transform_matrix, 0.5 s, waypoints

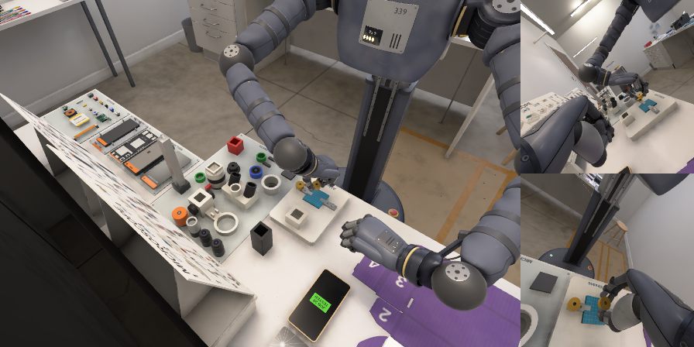R 434 5 77, -1 -1 -100, -93 37 1, 18, tips 15 30 124, 24 62 125, 6 63 125, -10 42 56, -22 42 51. L 572 167 146, -11 -49 -87, 18 85 -50, 0, tips 21 -44 80, 18 -47 124, 6 -44 74, -10 -40 66, -22 -39 60. Base. Camera 942 232 754, -50 -42 -75, -59 80 -5
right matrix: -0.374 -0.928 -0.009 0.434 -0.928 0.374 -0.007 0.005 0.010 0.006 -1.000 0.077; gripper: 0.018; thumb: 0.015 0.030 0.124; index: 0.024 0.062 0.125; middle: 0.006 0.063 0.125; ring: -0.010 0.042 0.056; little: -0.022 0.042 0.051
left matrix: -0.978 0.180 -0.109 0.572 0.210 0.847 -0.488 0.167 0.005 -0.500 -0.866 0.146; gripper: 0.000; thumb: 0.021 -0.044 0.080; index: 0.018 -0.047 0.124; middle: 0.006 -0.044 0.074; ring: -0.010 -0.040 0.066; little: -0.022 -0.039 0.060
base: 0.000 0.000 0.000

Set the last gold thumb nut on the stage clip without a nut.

right matrix: -0.379 -0.926 -0.002 0.438 -0.926 0.379 -0.003 0.066 0.004 0.001 -1.000 0.059; gripper: 0.003; thumb: 0.017 0.046 0.119; index: 0.023 0.054 0.122; middle: 0.005 0.055 0.122; ring: -0.011 0.042 0.057; little: -0.021 0.041 0.052
left matrix: -0.980 0.172 -0.100 0.571 0.199 0.850 -0.488 0.167 0.001 -0.498 -0.867 0.147; thumb: 0.022 -0.045 0.081; index: 0.017 -0.048 0.125; middle: 0.006 -0.043 0.074
base: 0.000 0.000 -0.001
